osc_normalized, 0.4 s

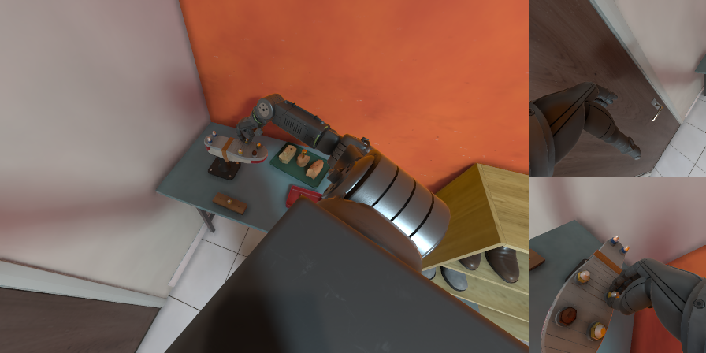R 532 -452 961, 1 -2 -100, 97 26 0, 9, tips 13 28 104, 20 48 105, 5 50 105, -8 36 47, -18 35 43. L 367 434 1552, 0 0 -100, -100 0 0, 81, tips 13 10 103, 18 -89 104, 3 -89 105, -11 -90 102, -24 -88 86. Base. Head -50 54. Camera 100 -55 1522, 38 -44 -81, -76 -65 0

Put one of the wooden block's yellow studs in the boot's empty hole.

[0.002, 0.002, -0.002, -0.004, 0.000, -0.827, 1.00, 0.000, 0.000, 0.000, 0.000, 0.000, 0.000, 0.000, 0.000, 0.000, 0.000, 0.000, 0.000, 0.000, 0.000, 0.000, 0.000, 0.000, 0.000, 0.000, 0.000, 0.000, -1.00, 0.000, 0.000, 0.000, 0.000, 0.000, 0.000, 0.000, 0.000, 0.000, 0.000, 0.000, 0.000, 0.000, 0.000, 0.000, 0.000, 0.000, 0.000, 0.000, 0.000]
